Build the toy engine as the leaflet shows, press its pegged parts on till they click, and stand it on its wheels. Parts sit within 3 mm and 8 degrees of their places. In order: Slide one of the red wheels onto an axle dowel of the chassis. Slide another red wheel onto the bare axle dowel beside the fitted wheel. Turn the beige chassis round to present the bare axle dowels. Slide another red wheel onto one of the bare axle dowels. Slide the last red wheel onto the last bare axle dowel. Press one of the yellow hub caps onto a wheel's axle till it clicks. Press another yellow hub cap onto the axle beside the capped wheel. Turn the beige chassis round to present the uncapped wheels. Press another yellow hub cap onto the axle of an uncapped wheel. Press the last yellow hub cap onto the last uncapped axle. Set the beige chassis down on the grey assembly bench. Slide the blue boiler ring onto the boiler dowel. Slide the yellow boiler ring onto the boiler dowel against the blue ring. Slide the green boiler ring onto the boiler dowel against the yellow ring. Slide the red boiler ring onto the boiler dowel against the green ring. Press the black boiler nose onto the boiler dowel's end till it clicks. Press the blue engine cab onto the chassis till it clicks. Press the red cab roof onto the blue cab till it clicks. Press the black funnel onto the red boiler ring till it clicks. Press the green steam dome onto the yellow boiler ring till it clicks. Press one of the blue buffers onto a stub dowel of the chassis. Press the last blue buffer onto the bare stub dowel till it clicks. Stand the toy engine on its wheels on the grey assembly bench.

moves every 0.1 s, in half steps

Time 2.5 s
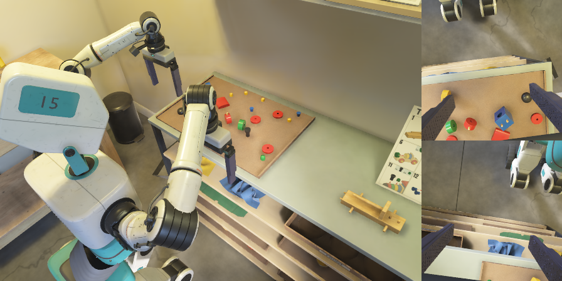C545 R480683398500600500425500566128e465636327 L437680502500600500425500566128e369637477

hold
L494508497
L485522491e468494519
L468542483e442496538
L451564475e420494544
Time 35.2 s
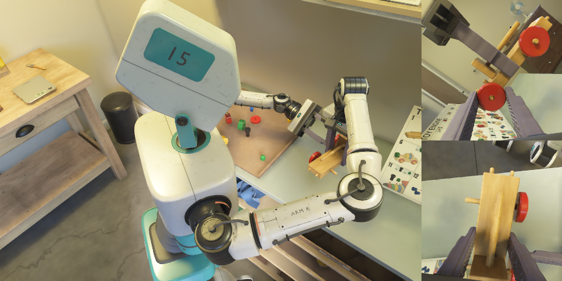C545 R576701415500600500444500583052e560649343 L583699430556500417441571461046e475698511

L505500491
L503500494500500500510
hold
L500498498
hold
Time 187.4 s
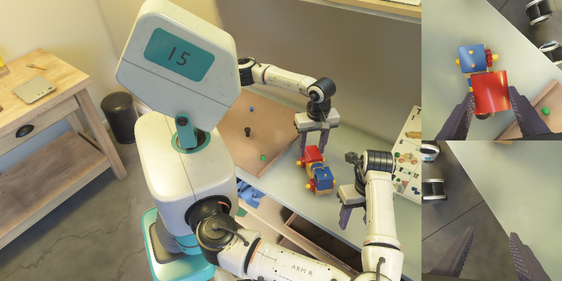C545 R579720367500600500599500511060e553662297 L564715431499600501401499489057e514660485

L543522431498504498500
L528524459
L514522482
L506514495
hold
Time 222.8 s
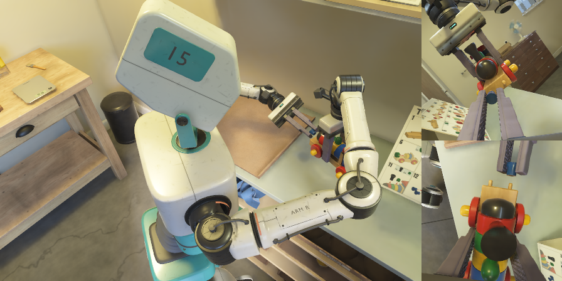C545 R574701418500600500588500548052e560650346 L566699442548500412424550459017e462686520

L505498491
L503500492
L503500492
L503500492
L503500492
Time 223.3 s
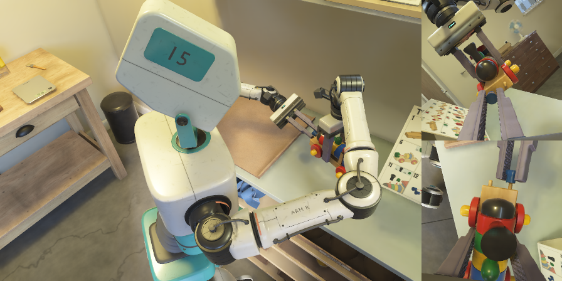C545 R574701418500600500588500548052e560650346 L567698440548500412424550459017e463686520

L503500492
hold
hold
hold
hold
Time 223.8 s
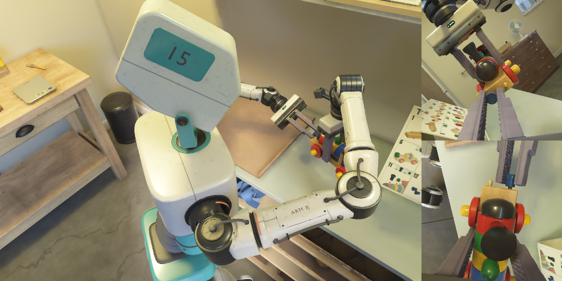C545 R574701418500600500588500548052e560650346 L567698439548500412424550459017e464686519

hold
hold
hold
L503498492
L506498483e512494499
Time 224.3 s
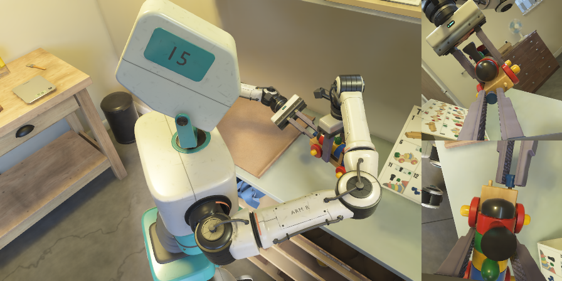C545 R574701417500600500588500548052e560650346 L568698438548500412424550459017e464686519

L508500479
L509498473
L511496471
R491496513502498500500 L509496469
L502496478
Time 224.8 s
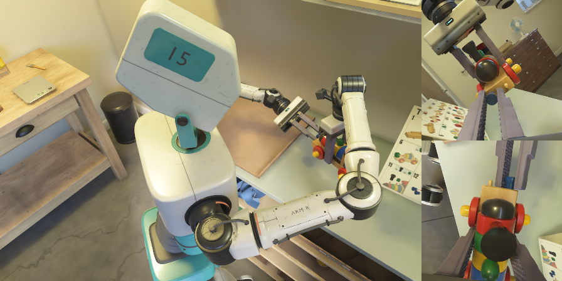C545 R576701415501600498588500547052e560650345 L570699435548501413424550458018e467686519

L495496492
L490496505
L487496513498502500510
L489498511
hold
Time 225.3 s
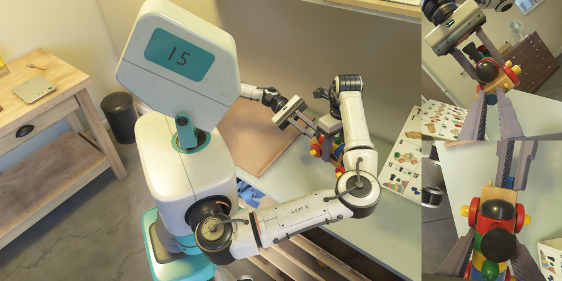C545 R574701418500600499588500548052e560650346 L568698437548500412424550459022e465686519

hold
hold
hold
hold
hold
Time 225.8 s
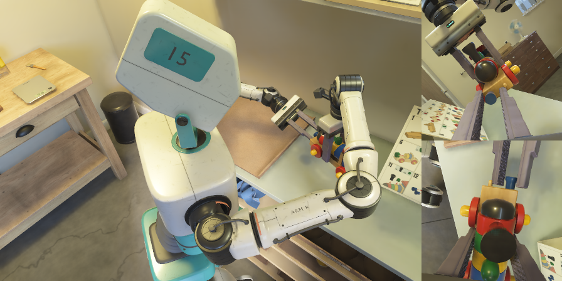C545 R574701418500600500588500548052e560650346 L568698438548500412424550459027e465686519

hold
hold
L497498506
L493500515502500500518
L491506527506500501500
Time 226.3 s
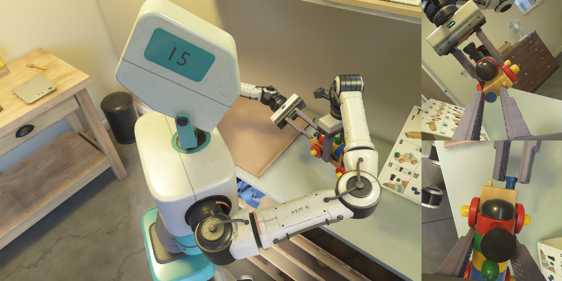C545 R574701418500600500588500548052e560650346 L567699440548501412424550459027e464685520

L490512539512502503500
L495522551525504506500
L502532558537506508500
L504538564543506510500
L507540568545506511500
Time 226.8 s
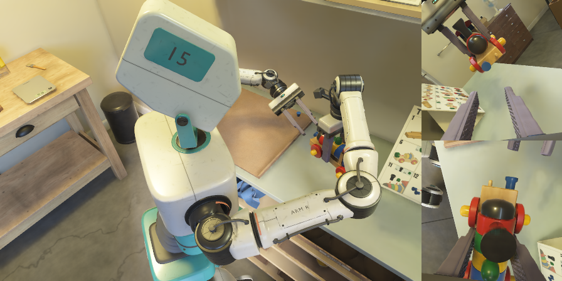C545 R574701418500600500588500548052e560650346 L566707456543531415419554479045e463677522

L507542570545506511500e524456500
L507542570547506511500
L507540570547508511500
L507538572547508511500
L507538574547506509500
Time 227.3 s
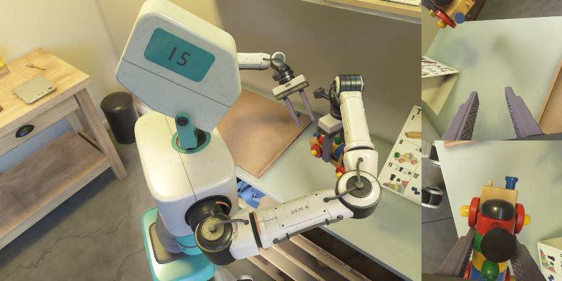C545 R574701418500600500588500548052e560650346 L568718476532569435412548508045e471667521

L507538574545506510500
L505536574545506511500
L505536574547506511500
L505534574547506511500e536468480
L506534576547508509500
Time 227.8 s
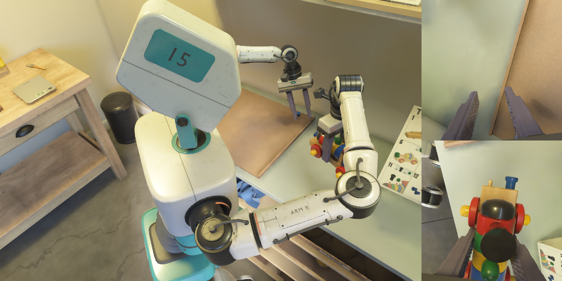C545 R574701418500600500588500548052e560651346 L570728497520593470409529531045e481659516

L508530578547508509500
L508530578547506511500
L505528574545506510500
R500498500 L505524568541506508500
L505518552531504507500
